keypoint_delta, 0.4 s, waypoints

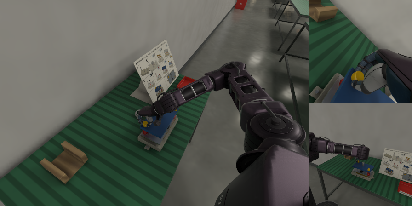R -14 566 448, 0 100 0, -87 0 49, 17, tips 13 24 104, 20 54 105, 5 55 104, -8 34 51, -17 33 47. Base. Camera 1493, 4 69 72, 100 -5 0

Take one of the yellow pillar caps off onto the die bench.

R499486500486499507512499493t501522492i499490497m500489496r500501497l500501497
